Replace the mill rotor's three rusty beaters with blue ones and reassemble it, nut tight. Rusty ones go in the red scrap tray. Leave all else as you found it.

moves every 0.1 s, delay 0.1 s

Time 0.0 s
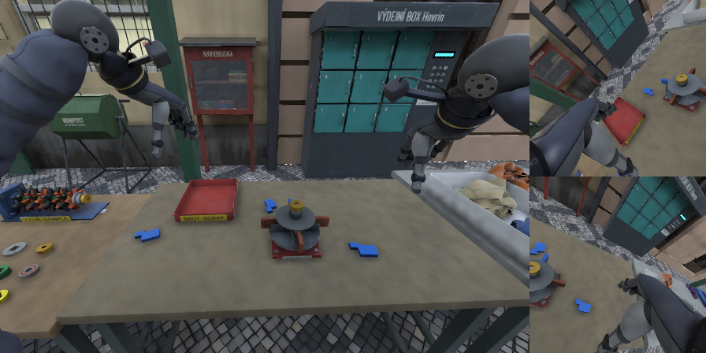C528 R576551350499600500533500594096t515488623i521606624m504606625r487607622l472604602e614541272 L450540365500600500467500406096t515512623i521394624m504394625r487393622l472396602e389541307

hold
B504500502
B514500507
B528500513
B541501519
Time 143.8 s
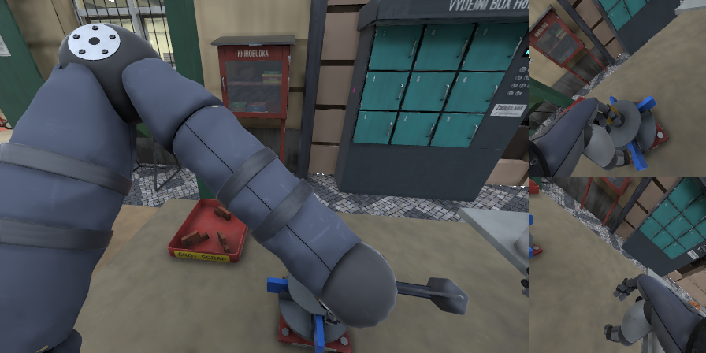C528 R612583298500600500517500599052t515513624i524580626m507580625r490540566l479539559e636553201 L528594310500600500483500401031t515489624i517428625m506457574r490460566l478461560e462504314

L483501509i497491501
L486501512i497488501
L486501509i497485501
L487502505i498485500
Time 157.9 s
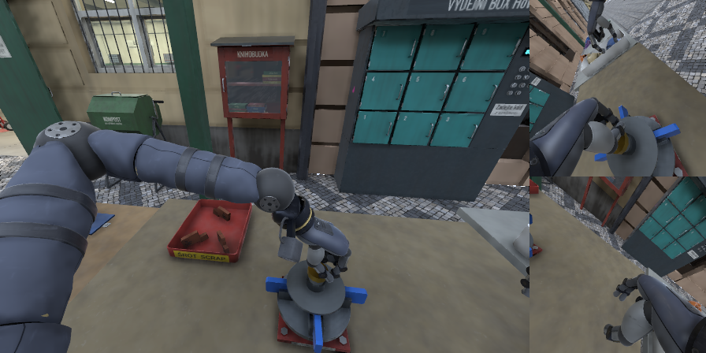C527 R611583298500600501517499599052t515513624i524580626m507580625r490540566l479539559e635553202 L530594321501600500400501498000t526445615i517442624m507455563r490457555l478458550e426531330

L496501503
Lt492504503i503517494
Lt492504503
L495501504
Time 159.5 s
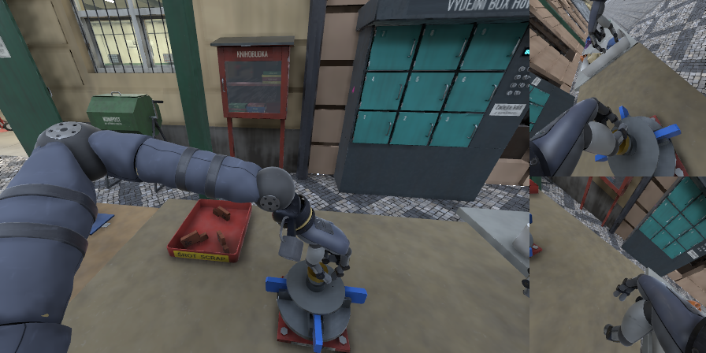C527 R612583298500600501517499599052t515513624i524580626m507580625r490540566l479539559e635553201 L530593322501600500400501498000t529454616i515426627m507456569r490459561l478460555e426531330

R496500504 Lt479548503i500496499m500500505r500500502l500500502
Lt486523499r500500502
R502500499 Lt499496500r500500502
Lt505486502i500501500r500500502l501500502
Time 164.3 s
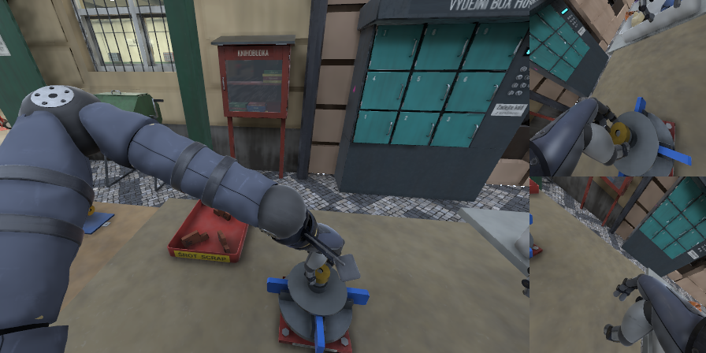C528 R612583298500600500517500599052t515513624i524580626m507580625r490540566l479539559e636553200 L529594323500600500419500442020t515478624i514429625m507456571r490460563l479460557e434518324

Lm500500497r500500497l500500498
Lm500500497r500500497l500500498
L500499500500502500500
L500499500500509500500m500500497r500499497l500499498
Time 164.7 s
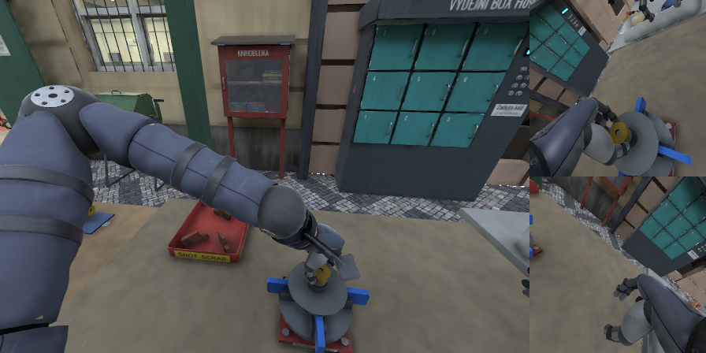C528 R612583298500600500517500599052t515513624i524580626m507580625r490540566l479539559e636553200 L529594323500600500418500442020t516477624i515429625m507456567r490460559l479460554e433518324

L500499500500516500500
L500499500500519500500m500500497l500499498e490505501
L500499500500519500500
L500499499500519500500t498460483m500499498r500499499l500499499
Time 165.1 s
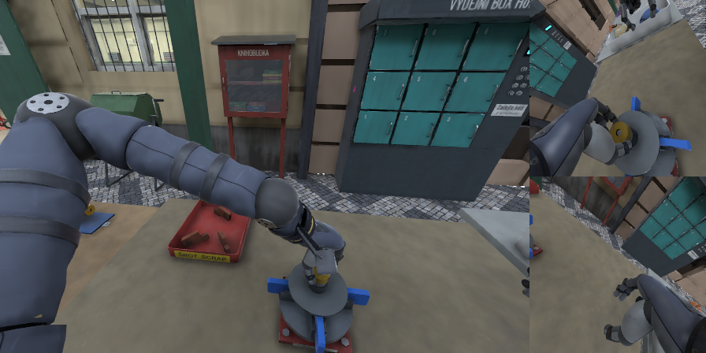C528 R612583298500600500517500599052t515513624i524580626m507580625r490540566l479539559e636553200 L529594323500600500408499461019t521477624i514429625m507456564r490459557l478459552e431520324

L501499498500517499500
L501499498500510499500t494460483
Lt493460483m500499500r499499499
hold
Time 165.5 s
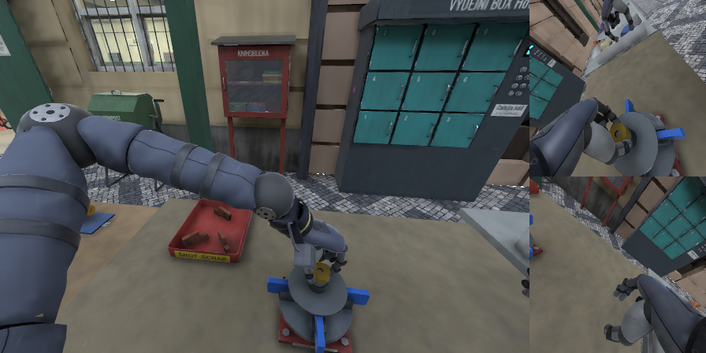C528 R612583298500600500517500599052t515513624i524580626m507580625r490540566l479539559e636553201 L529594322500600500402500479018t521476624i515430625m507455563r490458557l478458551e428524326

hold
L499500504
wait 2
Lt495461483
hold
L500500501500500500500
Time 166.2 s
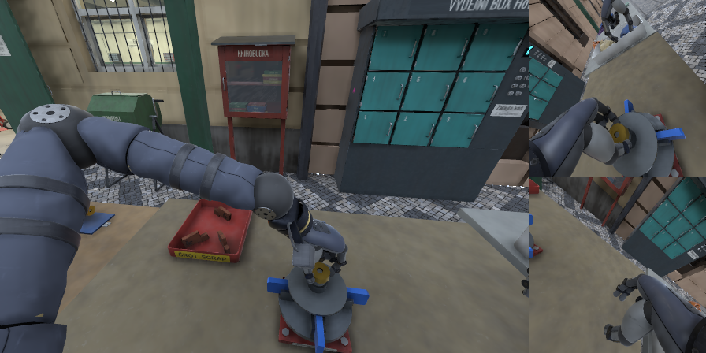C528 R612583298500600500517500599052t515513624i524580626m507580625r490540566l479539559e636553201 L529594322501600499402500479019t520476624i515430625m507455563r490457556l478458551e428524326

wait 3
Lt498468488i505534486
Lt498487497i502514497
Lt500501500i500499500
Lt499502500i499498500
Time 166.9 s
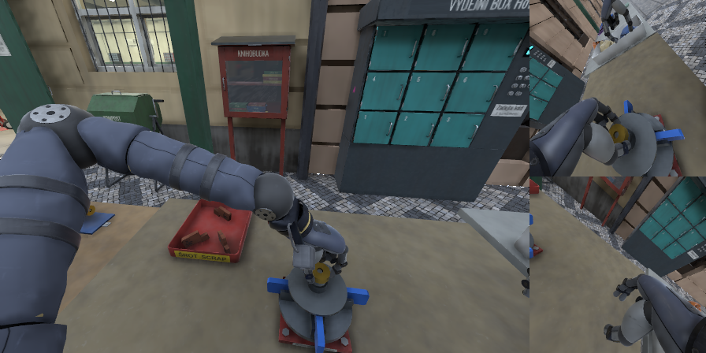C528 R612583298500600500517500599052t515513624i524580626m507580625r490540566l479539559e636553201 L529594322501600499402501479019t518477624i516430625m507455563r490457556l478458551e428524326

Lt499502500i499497500
Lt499503500i500496500
Lt498511499i500488500m500501505r500502503l500500502
Lt497512499i500490500m500501506r500502506l501502505
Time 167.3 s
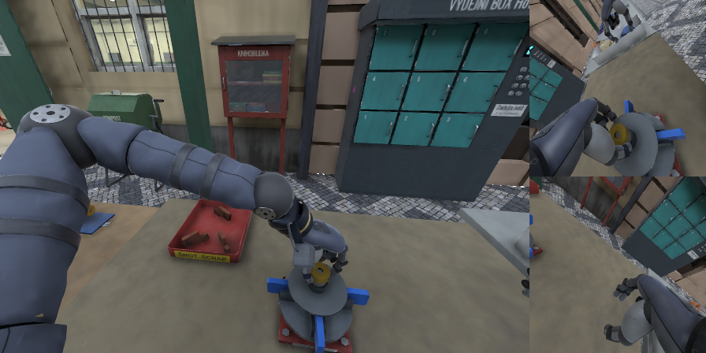C528 R612583298500600500517500599052t515513624i524580626m507580625r490540566l479539559e636553200 L529594322501600499402501479025t519480625i515427625m507455563r490457556l478458551e428524326

Lt497508500i500494500m500500506r500502506l500501503
Lt498502500m500500506r500500503l501502505
Lt499498500m500501505r500500502l501501504
Lm500501504r500500502l501501503
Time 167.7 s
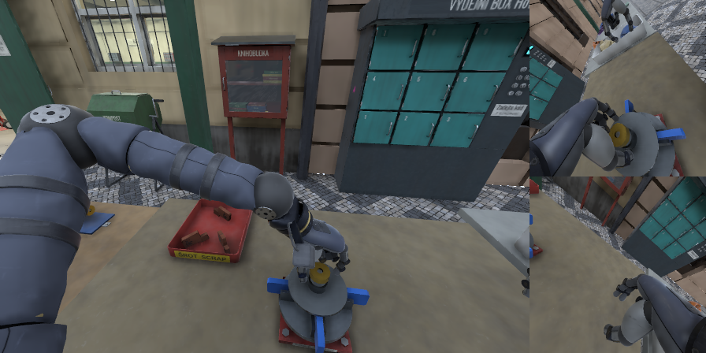C528 R612583298500600500517500599052t515513624i524580626m507580625r490540566l479539559e636553200 L529594322501600499402501479039t516491624i515417625m507455570r490460562l478460555e428524326

Ll500500502
Lr500500502
Lr500500502
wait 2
L499496501500494501500
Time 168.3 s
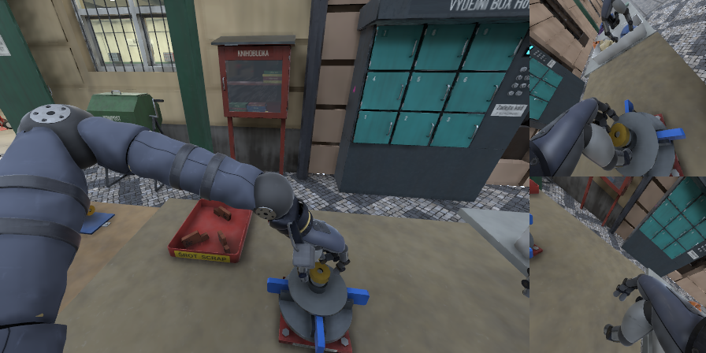C528 R612583298500600500517500599052t515513624i524580626m507580625r490540566l479539559e636553200 L529594322501600499402500479037t515489624i515418625m507456574r490460565l478461559e428524326

L499491502500487501500
L499487501501481500500
L499485500501478500500
L500487500500480500500e508481491
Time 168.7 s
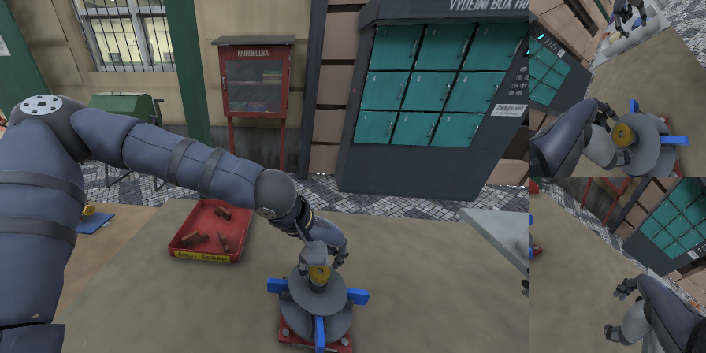C528 R612583298500600500517500599052t515513624i524580626m507580625r490540566l479539559e636553200 L529591323500600500407500463037t515489624i515418625m507456574r490460566l478461559e429520324

L500490500500486500500e508485492
L500495500500492500500
hold
hold
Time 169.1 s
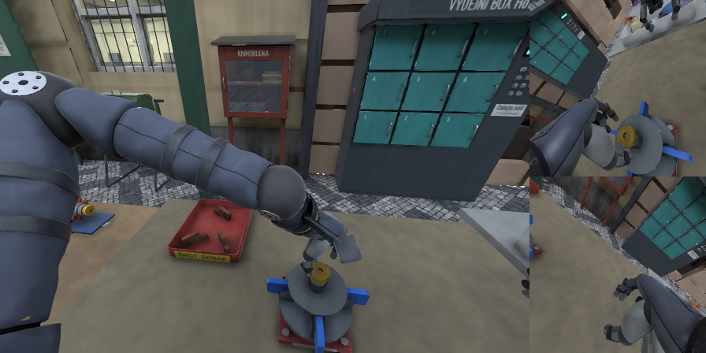C528 R612583298500600500517500599052t515513624i524580626m507580625r490540566l479539559e636553200 L529587323500600500418500443037t515489624i515418625m507456574r490460566l478461559e432514321

hold
Lt500503501i500497501m499500505
R500500500 Lt500510501i503489501m499495523
Lt500517501i505482500m498472544
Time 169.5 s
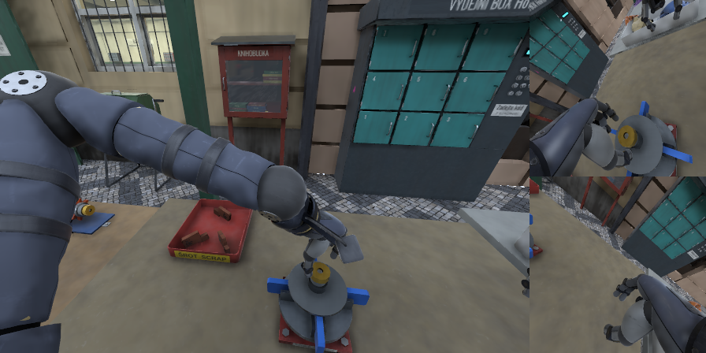C528 R612583298500600500517500599052t515513624i524580626m507580625r490540566l479539559e636553200 L529587323500600500418500443039t515490624i515416626m506457577r490460566l478461559e432514321

Lt500519498i506481498m499448544
Lt500514498i506487498m500449528
Lm503464508
Lm502482500
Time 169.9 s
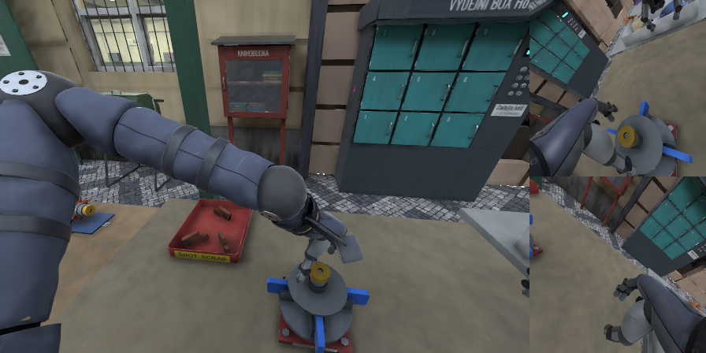C528 R612583298500600500517500599052t515513624i524580626m507580625r490540566l479539559e636553200 L529587323500600500418500443095t515511623i522395624m505406626r490460566l478461559e432514321

hold
L500501500t500496501i500504501m500505500
L500508500t500487501i500512500m500512500
L500515500t500485501i500511500m500512500
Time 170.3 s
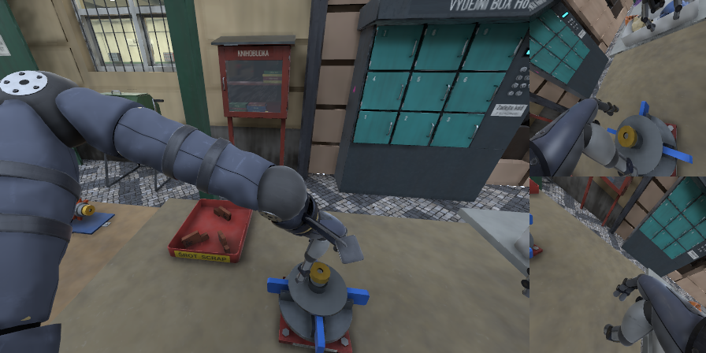C528 R612583298500600500517500599052t515513624i524580626m507580625r490540566l479539559e636553200 L529587323500600500418500443096t515510624i523399626m506399625r490460566l478461559e432514321

L500517501t500487500m500512500
L500515501t500489500i500509499m500512500
L499509500t500489500i500512500m500512500
L499503499t500494500i500511500m500505500
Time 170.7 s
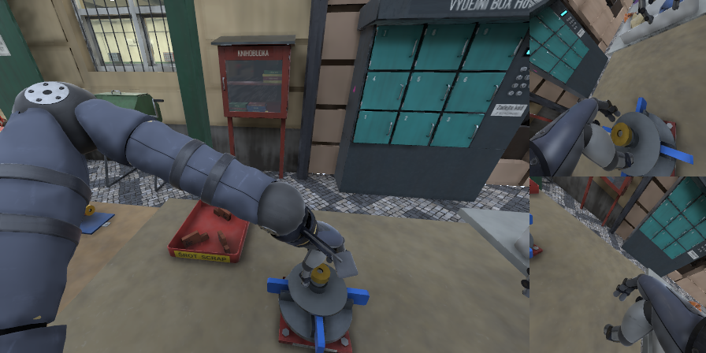C528 R612583298500600500517500599052t515513624i524580626m507580625r490540566l479539559e636553200 L529594323500600500418500443064t515493624i523412625m506415625r490460566l478461559e433517323

Lt500496500m500504500
L500500500t500497500i500501500
Lt501486499i500506500m500508499r500500498l501500498
Lt500495500i500507500m500507500r500500501l501500500
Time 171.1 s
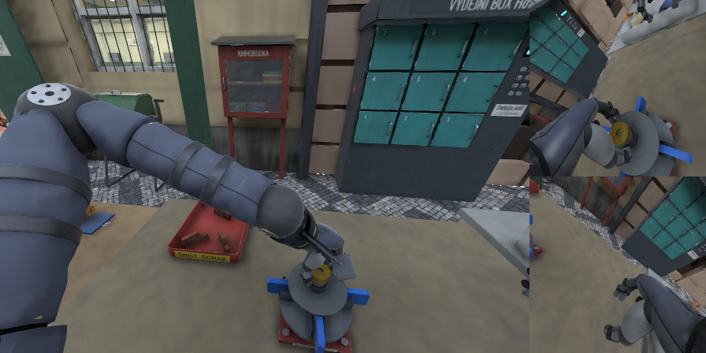C528 R612583298500600500517500599052t515513624i524580626m507580625r490540566l479539559e636553200 L529594323500600500418500443051t515486624i523420625m506420625r490460566l478461559e433517324

Lt500489500i500512500m500512500r500500501
Lt499503500i500512500m500511500
Lt499500500i500506500m500506500
Lt501484496i499506498m500506497r500500498l500500499
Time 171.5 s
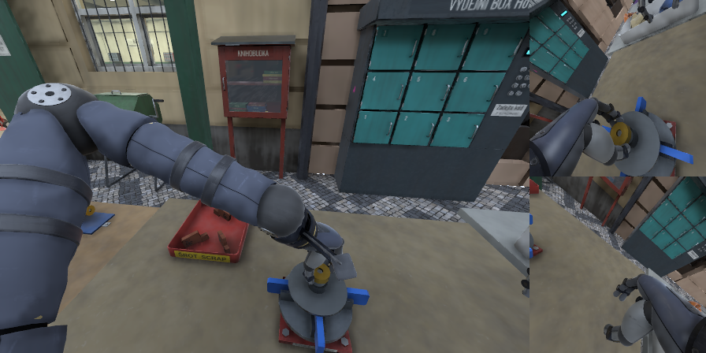C528 R612583298500600500517500599052t515513624i524580626m507580625r490540566l479539559e636553200 L529594323500600500418500443037t515481625i524430626m506430626r490460566l479461559e433518324

Lt503466490i498512496m500511495r500500497l500500497
Lt505457483i498517494m499516492
Lt505460484i498519494m499518492r500500497
Lt505460484i497522493m499521492r500500497l501499498
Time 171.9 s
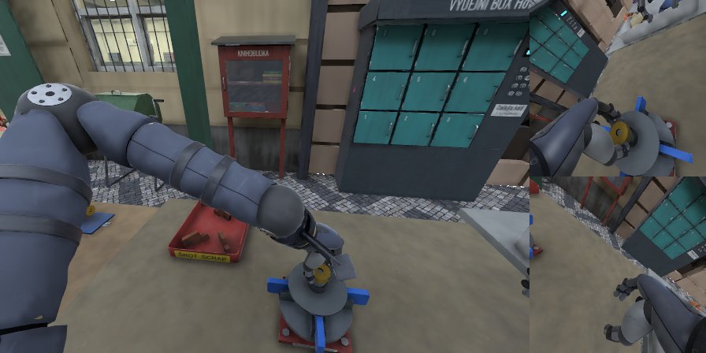C528 R612583298500600500517500599052t515513624i524580626m507580625r490540566l479539559e636553200 L529594323500600500418500443033t515477624i524429625m506429625r490460563l479461557e434518324

Lm500521492l501499498
Lr500500497l501499498
Ll500500498
L500500500500502500500t505459483m500520492r500499497l500500498
L500500500500507500500
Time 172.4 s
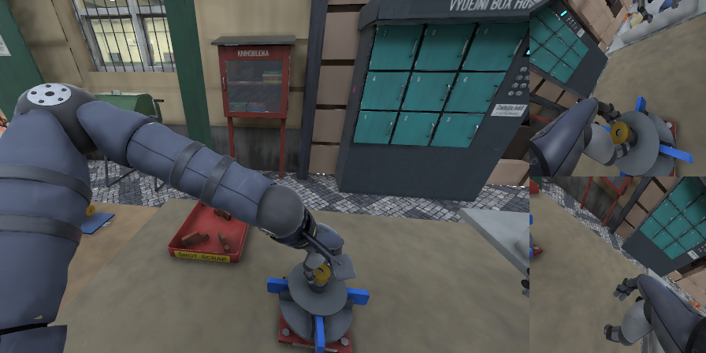C528 R612583298500600500517500599052t515513624i524580626m507580625r490540566l479539559e636553200 L529594323500600500418500443032t515477624i524430625m505430625r490460560l479460554e433518324

L500499500500513500500r500499498l500499498
L500500500500516500500e492504500
L501500499500516500500
L501499499500516500500t499459483m501518492r500499499l500499499
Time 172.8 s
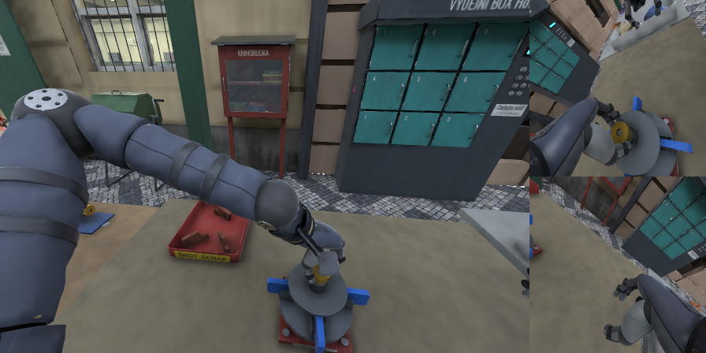C528 R612583298500600500517500599052t515513624i524580626m507580625r490540566l479539559e636553200 L529594323500600500410500457032t520477624i523429625m504431625r490459557l478459552e431519324

L501499498500516500500
L501499498500511500500t495460483i498523493r500499499
hold
Lt491460483r499499499
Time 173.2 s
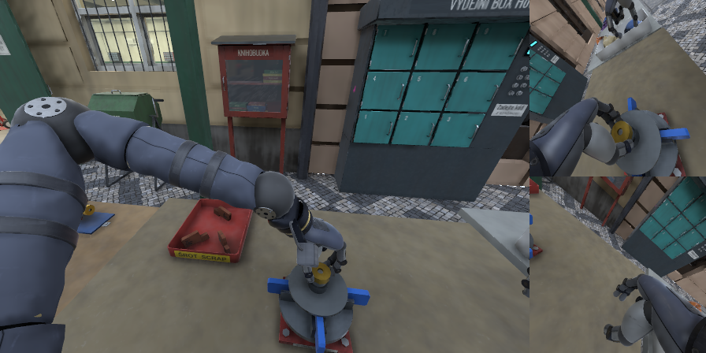C528 R612583298500600500517500599052t515513624i524580626m507580625r490540566l479539559e636553200 L529594323500600500403500475031t524477624i523429625m504433625r490458556l478458551e429522325

hold
L500500499500500500500t490460483
hold
Lt488460483
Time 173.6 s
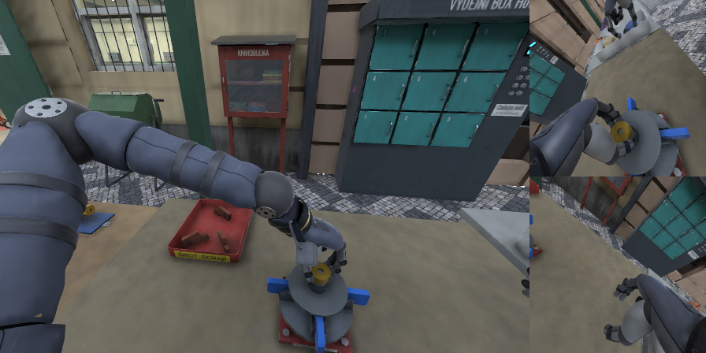C528 R612583298500600500517500599052t515513624i524580626m507580625r490540566l479539559e636553200 L529594324500600500403500475031t524477624i523429625m504433625r490457556l478458551e429522325

hold
L500500500500500500500
Lt488460483
hold
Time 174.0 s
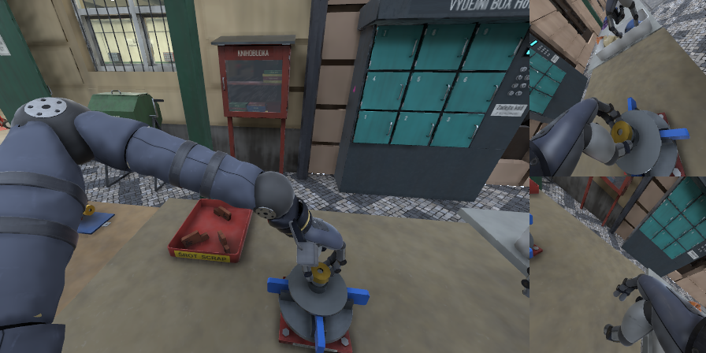C528 R612583298500600500517500599052t515513624i524580626m507580625r490540566l479539559e636553200 L528594324500600500404500474032t521477624i524429625m504432625r489457556l478458551e429522325

hold
Lt492461484i498521493m501517493
L501500499500503500500t495481495i499511498m501508497
L501500497t501500500i499500500m500500501
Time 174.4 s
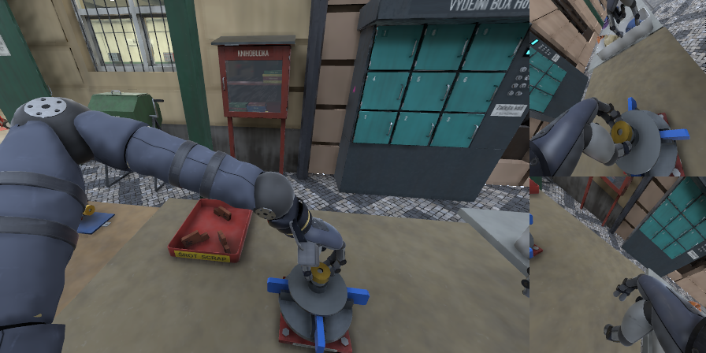C528 R612583298500600500517500599052t515513624i524580626m507580625r490540566l479539559e636553200 L528594324500600500404500473032t519478624i524429625m504432625r489457556l478458551e429522325

L501500497500503500500t500501500i500498500m500498500
Lt500502500i500497500m500497500
Lt499503500i500496500m500497499
Lt498508500i500492500m500492500r500501502l500501502
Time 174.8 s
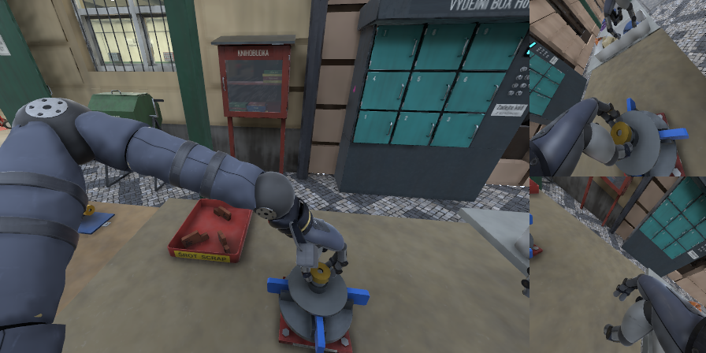C528 R612583298500600500517500599052t515513624i524580626m507580625r490540566l479539559e636553200 L529594323499600500403500476037t520480625i524427626m504429625r489457556l478458551e429522325

Lt497510500i500491500m501487500r500501503l500501503
L499498500t496503500i500498500m502495500r500502507l501502506
L500489500t497507500i500493500m502491500l501501503
L499478500t498512500i500487500m501487500l501502504
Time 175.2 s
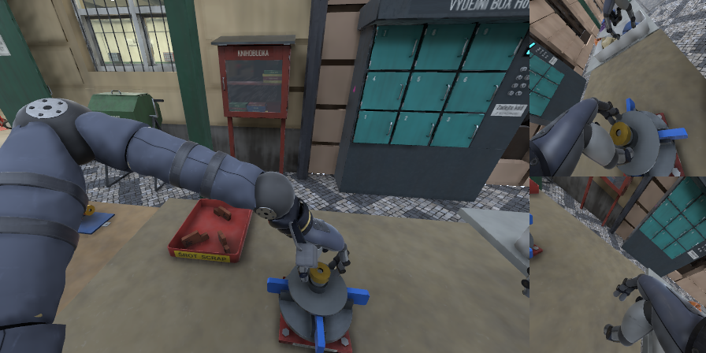C528 R612583298500600500517500599052t515513624i524580626m507580625r490540566l479539559e636553200 L529594323499600500403500476055t517489625i524419626m505418625r490459559l478459554e428522325

L492467500r500500502l501501503
L483460500500498500500r500500502e477490486
L471460500500496500500r500500502e466492481
L461463500500495500500r500500502l500500501e459499479
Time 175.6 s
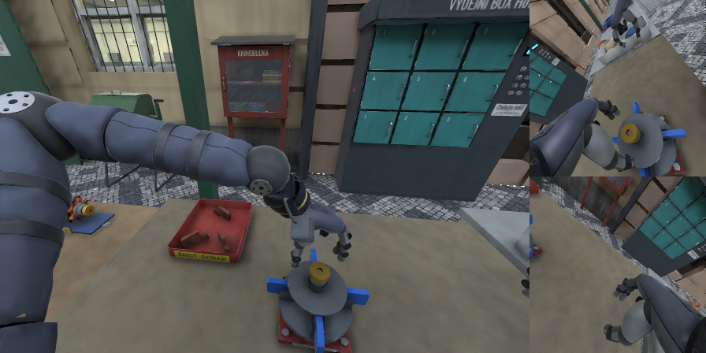C528 R612583298500600500517500599052t515513624i524580626m507580625r490540566l479539559e636553200 L525581323500600500403500475078t515500625i524406626m506406625r490460564l479461558e422519321

L459468500499495500500l500500501e459504479
L463472500499495500500
L472479501500496501500
L481486501500497501500
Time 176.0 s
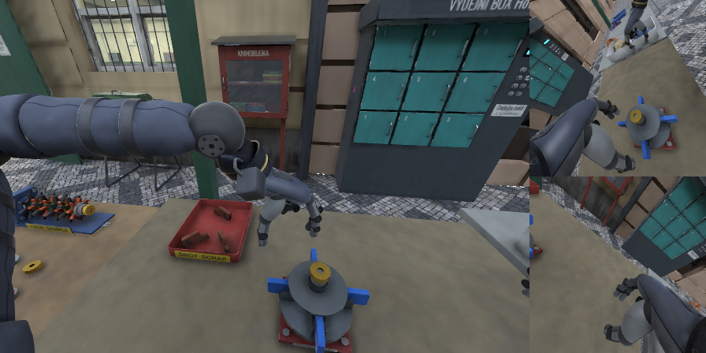C528 R612583298500600500517500599052t515513624i524580626m507580625r490540566l479539559e636553200 L509567323501600500405500468080t515501625i524406626m506406625r490460566l478461559e406520312

L491493500
L497498500
hold
hold
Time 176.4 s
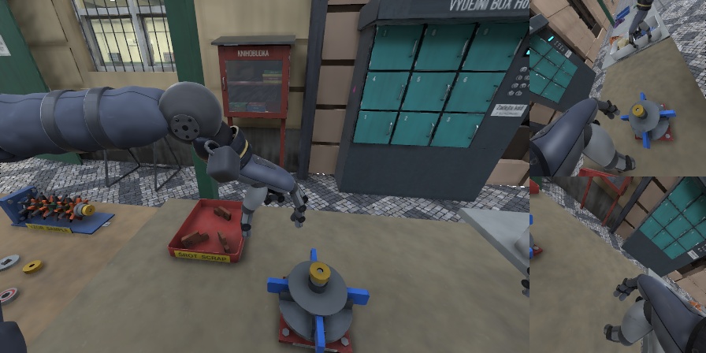C528 R612583298500600500517500599052t515513624i524580626m507580625r490540566l479539559e636553200 L504563323500600500406500465080t515501625i524406626m506406625r490460566l478461560e401521309

hold
hold
hold
hold
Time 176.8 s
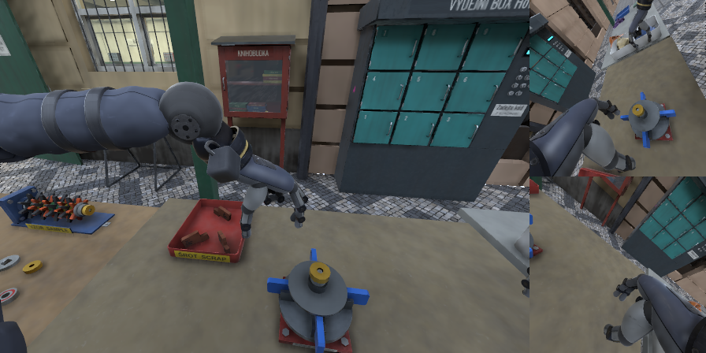C528 R612583298500600500517500599052t515513624i524580626m507580625r490540566l479539559e636553200 L504563323500600500406500465080t515501625i524406626m506406625r490460566l478461560e401521310

hold
hold
hold
hold
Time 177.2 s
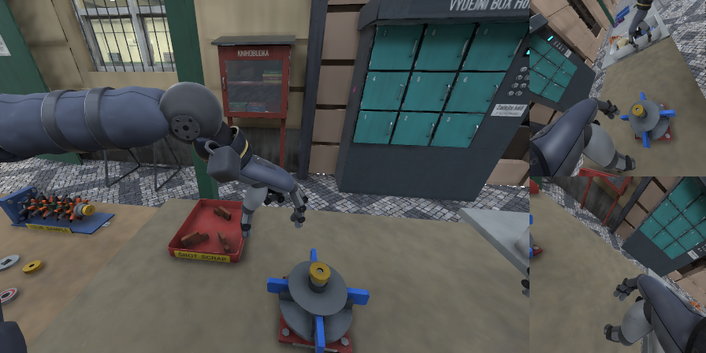C528 R612583298500600500517500599052t515513624i524580626m507580625r490540566l479539559e636553200 L504563323500600500406500465080t515501625i524406626m506406625r490460566l478461560e401521310

done
